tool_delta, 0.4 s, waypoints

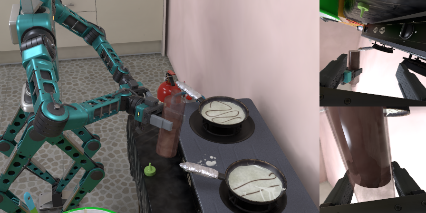R 64 814 1097, 83 0 -56, 54 23 81, 69. L -50 980 1419, 46 18 -87, 87 8 48, 94. Camera 1752, 1 57 82, 100 -2 0

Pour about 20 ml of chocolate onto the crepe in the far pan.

R465500558507502467490 L524496513509488509500
